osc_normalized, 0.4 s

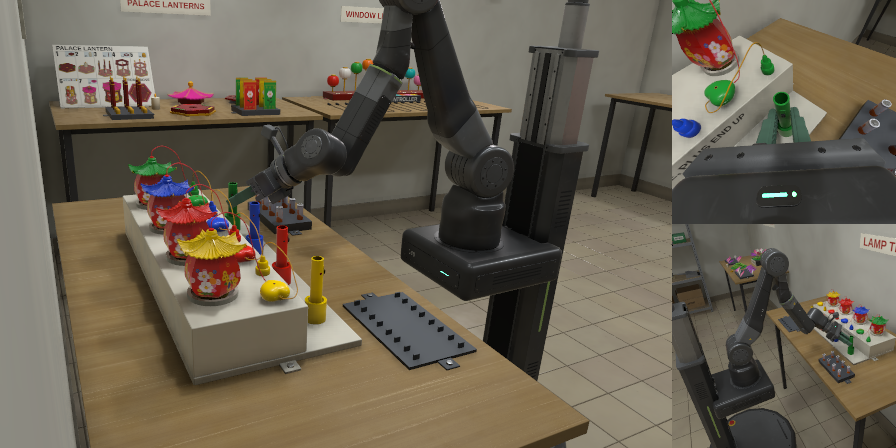R 591 -145 80, 58 -59 -56, -72 -70 -1, 18. Base. Camera 977 973 460, -46 -82 -34, -88 48 5

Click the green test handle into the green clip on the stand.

[0.007, -0.001, 0.032, 0.002, 0.005, -0.005, 0.30, 0.000, 0.000, 0.000]
